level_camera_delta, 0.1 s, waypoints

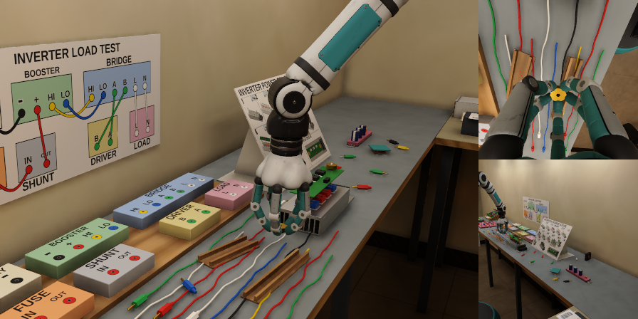R 101 442 984, 0 100 0, 29 0 -96, 22, tips 0 -19 146, 18 -6 146, 11 15 146, -11 15 146, -19 -6 146. Base. Camera 523, 1 30 95, 100 -5 0

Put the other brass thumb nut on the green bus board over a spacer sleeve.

R514485538500473500486t500507496i489503494m493491494r506492495l511504494 B500501500
